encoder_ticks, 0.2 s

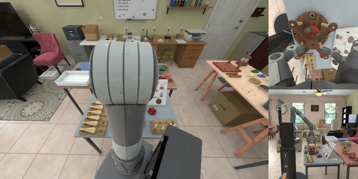R joints 15 -3 -44 140 -15 45 0, 228 -287 220, 3 -5 -100, 38 -92 6, 53, tips 0 -39 161, 30 124 157, 0 37 164, -30 124 157. Torso joints 750. Base. Head -61 44. Camera -20 85 862, 35 -62 -70, -87 -49 0
2222,2016,1553,3646,1877,2555,2044,53,0,-39,161,30,124,157,0,37,164,-30,124,157,750,0,0,2048,1358,2553

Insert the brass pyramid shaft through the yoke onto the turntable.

2222,2009,1556,3641,1864,2570,2050,53,0,-40,161,30,126,157,0,38,164,-30,124,157,750,0,0,2048,1358,2553
